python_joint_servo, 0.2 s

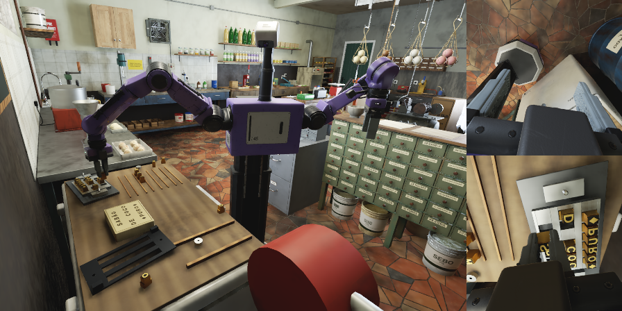R joints 155 41 -83 91 42 -58 -122, 115 -725 94, 0 0 -100, 58 -82 0, 17. L joints 170 56 36 112 -10 -118 138, 400 290 338, 1 0 -100, 87 -50 1, 94. Torso joints 755. Base. Camera 1166 -363 562, -92 18 -36, 18 98 3
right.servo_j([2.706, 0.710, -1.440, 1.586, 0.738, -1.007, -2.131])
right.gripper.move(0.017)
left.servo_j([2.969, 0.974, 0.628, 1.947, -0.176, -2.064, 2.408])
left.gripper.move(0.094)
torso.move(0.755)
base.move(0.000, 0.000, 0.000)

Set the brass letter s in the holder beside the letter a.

right.servo_j([2.699, 0.713, -1.438, 1.587, 0.743, -1.000, -2.139])
right.gripper.move(0.000)
left.servo_j([2.968, 0.975, 0.627, 1.948, -0.177, -2.064, 2.408])
